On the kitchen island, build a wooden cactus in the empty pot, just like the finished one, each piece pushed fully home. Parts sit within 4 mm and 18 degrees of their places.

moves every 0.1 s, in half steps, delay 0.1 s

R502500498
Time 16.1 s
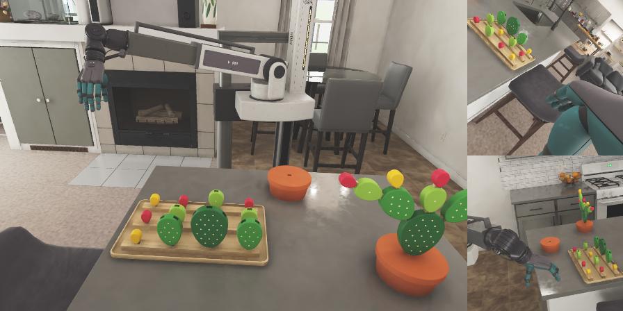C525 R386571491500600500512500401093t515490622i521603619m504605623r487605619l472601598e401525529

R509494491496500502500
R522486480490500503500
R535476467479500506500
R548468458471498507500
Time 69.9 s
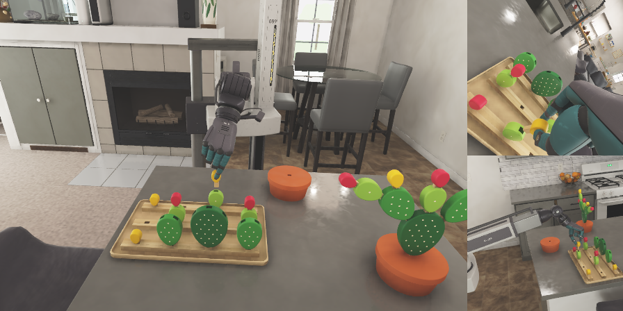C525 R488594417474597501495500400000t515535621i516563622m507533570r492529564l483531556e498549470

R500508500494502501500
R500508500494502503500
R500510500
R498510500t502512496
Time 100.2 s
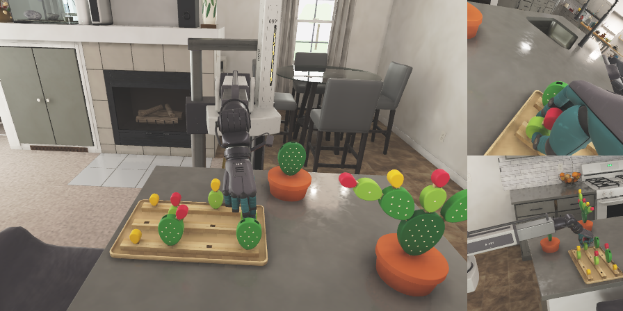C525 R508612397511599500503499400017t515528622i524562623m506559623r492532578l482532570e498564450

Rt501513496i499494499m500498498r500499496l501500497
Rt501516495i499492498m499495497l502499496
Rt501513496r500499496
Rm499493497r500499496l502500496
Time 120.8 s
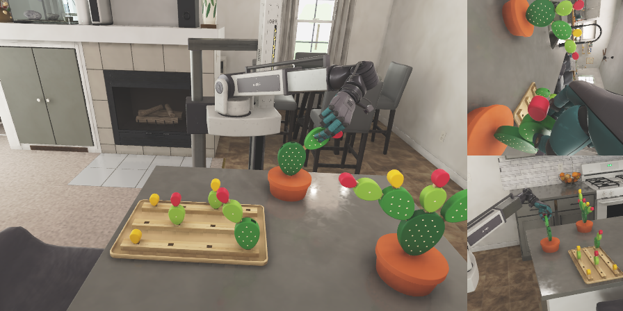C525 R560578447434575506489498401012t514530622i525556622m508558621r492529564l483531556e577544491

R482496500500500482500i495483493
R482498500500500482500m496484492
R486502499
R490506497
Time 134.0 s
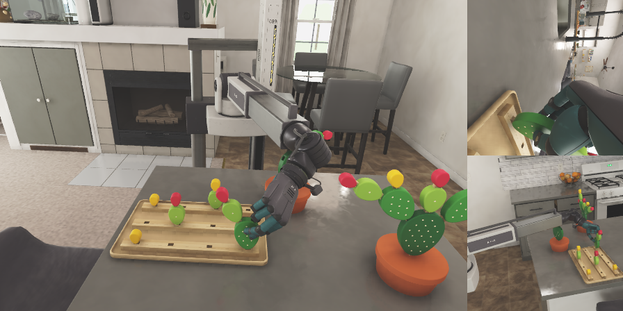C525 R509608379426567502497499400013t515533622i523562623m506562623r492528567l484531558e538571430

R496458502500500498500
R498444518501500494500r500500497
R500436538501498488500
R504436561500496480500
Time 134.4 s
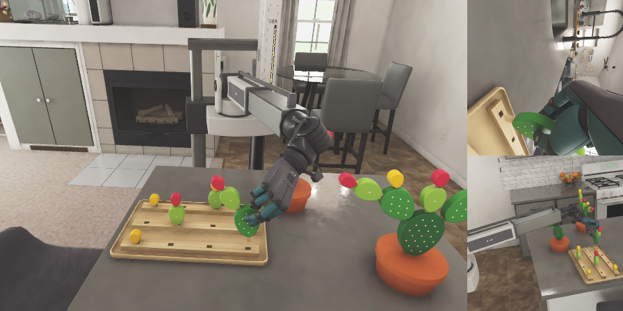C525 R509597383429571502497500400013t515533622i523562623m506562623r492528565l484531556e536560434

R509440579500498474500
R510444589501498472500
R510446589501496470500
R510446587501496470500
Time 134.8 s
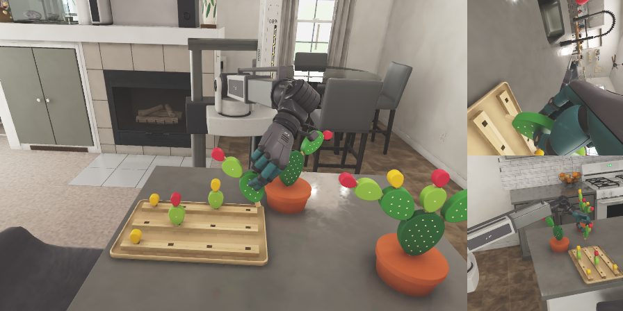C525 R513583403448585499501500400013t515533622i523562623m506562623r492528565l484531556e530545453

R510446587501496472500
R512446587501496472500
R512448587503498470500
R510450583503498472500
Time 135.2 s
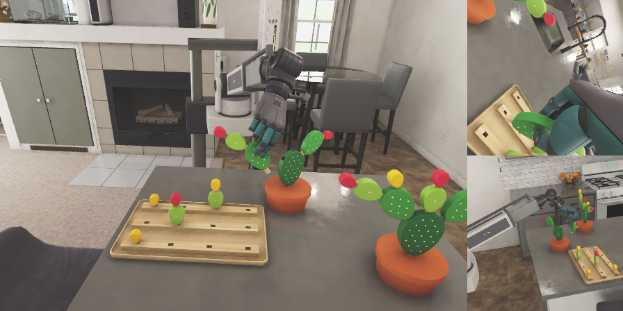C525 R516573420465594498503499400013t515533622i523562623m506562623r492528565l484531556e523533472

R509458573502498476500
R516484548502498482500
R520510522
R516514505
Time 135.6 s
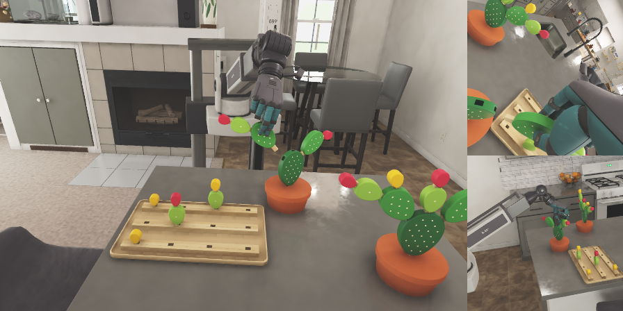C525 R519569432477597498505499400013t515533622i523562623m506562623r492528565l484531556e521529483

hold
R498500498500500498500
hold
hold
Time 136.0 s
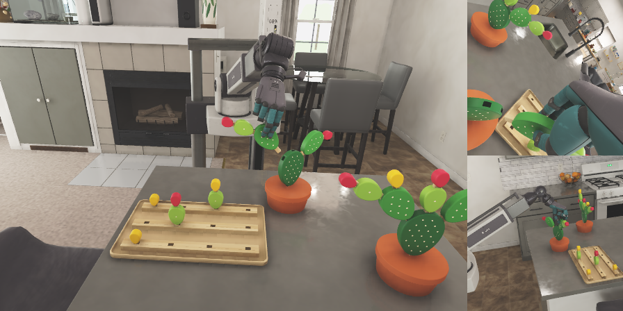C525 R520570432478597498505499400013t515533622i523562623m506562623r492528565l484531556e521529483

hold
hold
hold
R498502498
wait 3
R501500494500492502500
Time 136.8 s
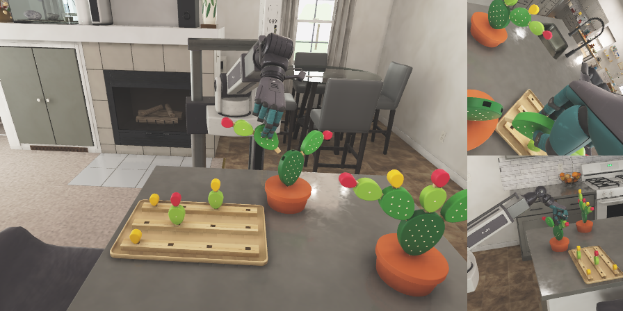C525 R520570432478597498505499400013t515533622i523562623m506562623r492528565l484531556e521530483

R503500490500484502500
R503500488500480502500
R503502490498480502500
R503502490498480502500
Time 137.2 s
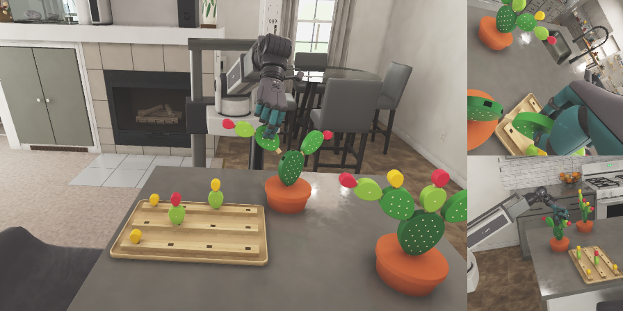C525 R521570430477597494518499402013t515533622i523562623m506562623r492528565l484531556e519530482

R503502490500480500500
R503500488500480500500t500514495m500492496
R503500488498482502500
R503502490498482502500
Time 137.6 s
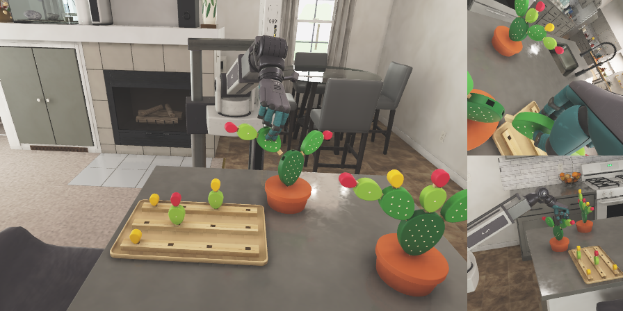C525 R522570428477597490532498405013t514533622i523562623m506562623r492528565l484531556e517530481

R503502490498480502500
R503500488498480500500
R503500488500480500500
R501500490500480502500
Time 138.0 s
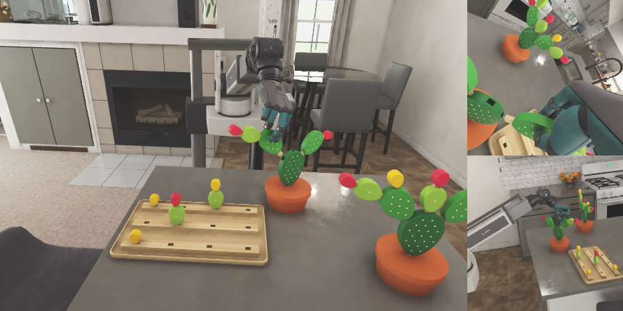C525 R523571426478596486544497410013t514533622i523561623m506562622r492528565l484531556e514531479

R501500490498482502500
hold
R500500498500496500500
hold
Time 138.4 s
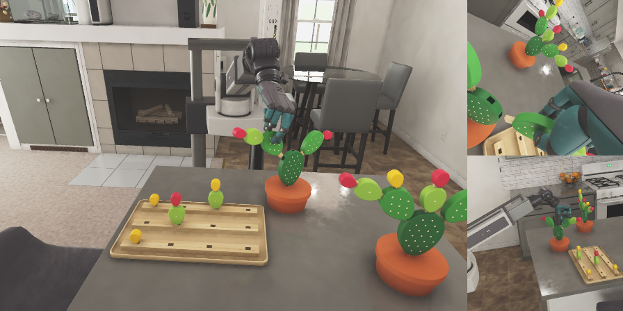C525 R523571424478596483553497415013t514533622i523561623m506562622r492528565l484531556e513531478

hold
R500502500500504498500
R502506502500506496500
R504508502
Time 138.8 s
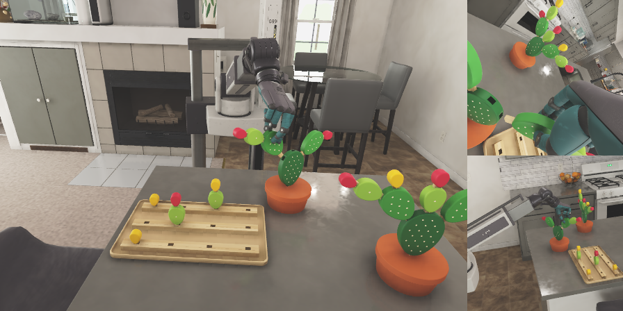C525 R524571425479596484552497415013t514533622i523561623m506562622r492528565l484531556e513531478

R504506502500502500500
R504506500t502514495
R504506500
R502504500
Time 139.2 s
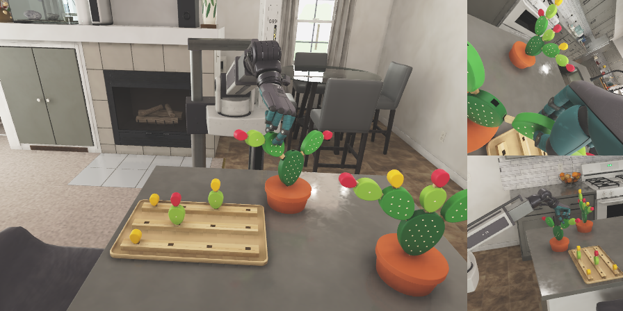C525 R525573425479596484551497414013t514533622i523561623m506562622r492528565l484531556e514533479

R502504500
R506502503500500502500
R508500505498500504500
hold
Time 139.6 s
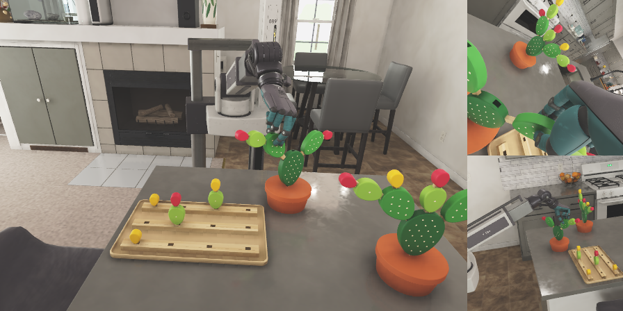C525 R526573426477596483551497414013t514533622i523561623m506562622r492528565l484531556e516533480

hold
hold
R502504498504500496500t504522491i498488497m499487495r499501499l500501502
R502504498509502495500t506530485i498484495m499483492
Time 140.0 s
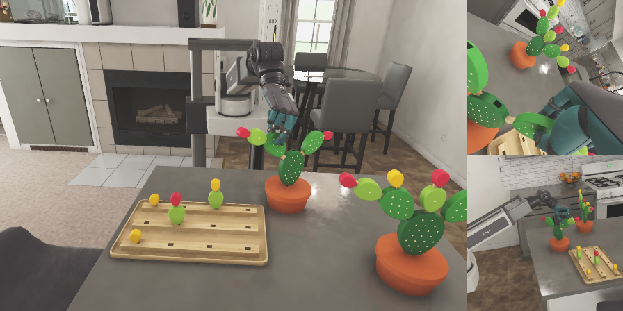C525 R526573426478596483551497414013t514534621i523561623m506561622r492528565l483531556e516533480

R504506500507502495500t506531485i498483495r500501498l500500501
R504510502m500483492
R506512503t506531484
R508514503
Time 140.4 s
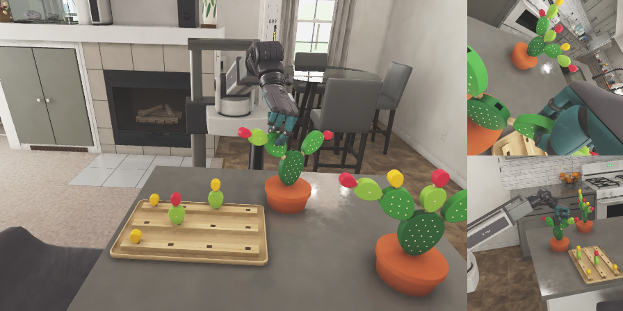C525 R527573426480597486550498414012t514533622i524559622m508560622r492529564l483531557e516533479

R506516503500498502500
R506522503500498504500
R506524501t509533484m496485493l501500500
R504522500
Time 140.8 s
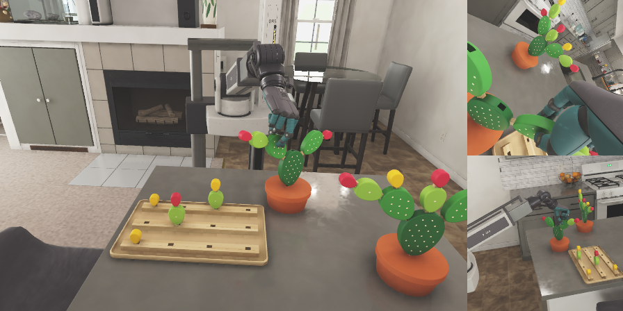C525 R527576427478596485551498414012t513533622i524559622m509560622r492529564l483531557e517535480

R502516500500500500500
hold
R494510495507500495500
R487510491509498489500t511533483i497486495m500484492
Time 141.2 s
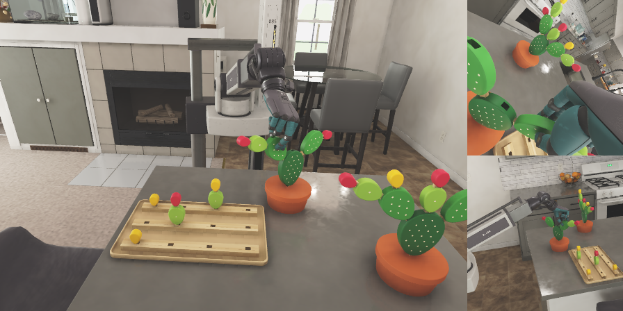C525 R527577427479596485550497414012t512533622i524559622m505560622r493529564l483531556e516536479

R491508491507498491500
R496506496
hold
hold
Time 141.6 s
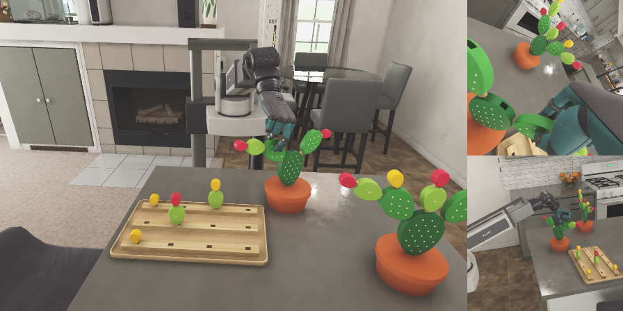C525 R526577426484598488551498414012t513533622i523559622m507560622r493529564l483531556e513536477

R500504500t510532484i498486496m498485493
R500502500t510531485i498487496m498486493
R500502500500502500500
R502502502500504500500t510530486i498488496m500487494
R501502506500504500500t510529486
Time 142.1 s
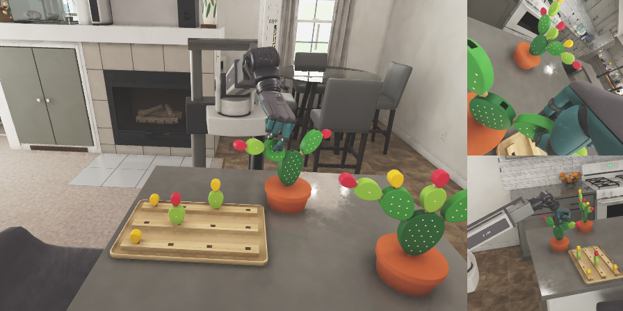C525 R526577426483598488550498413012t513533622i523559622m505560622r493529564l483531556e513535478

R503502508500504500500
R505504509500506500500
R505504509502508500500
R505504511502506498500
